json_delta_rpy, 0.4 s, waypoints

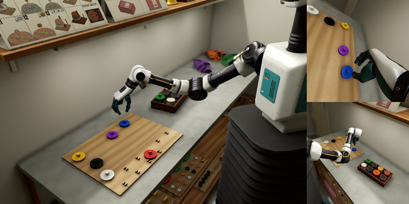R 583 -441 99, 0 0 -100, 98 20 0, 27, tips 15 26 124, 24 68 125, 7 69 125, -10 40 66, -21 39 60. Base. Camera 664 693 792, -19 -85 -50, -98 22 -1

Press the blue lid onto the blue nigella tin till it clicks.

{"arm": {"position": {"x": -1.8, "y": -1.7, "z": -64.7}, "thumb": {"thumb_x": 0.0, "thumb_y": -0.4, "thumb_z": 0.0}, "index": {"index_x": 0.0, "index_y": 0.6, "index_z": 0.1}, "middle": {"middle_x": 0.0, "middle_y": 0.8, "middle_z": -0.4}, "ring": {"ring_x": -0.1, "ring_y": -0.2, "ring_z": -0.8}, "little": {"little_x": 0.2, "little_y": 0.0, "little_z": 0.0}}, "base": {"forward": 0.0, "left": 0.1, "turn_left": 0.0}}
